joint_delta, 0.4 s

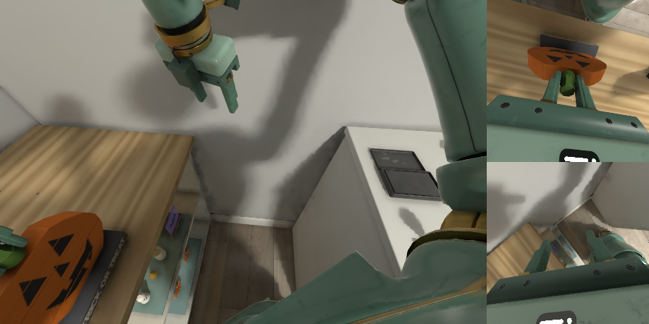R joints 133 25 -100 104 -121 124 88, 498 -134 247, 19 -27 -94, -83 -55 -1, 64. L joints 96 53 -61 133 159 -144 -165, 380 220 189, 2 2 -100, -84 55 0, 26. Torso joints 228. Base. Camera 183 -34 456, 56 -28 -78, -45 -89 0

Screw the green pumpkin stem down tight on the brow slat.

L499500500501499501501514 B500500500
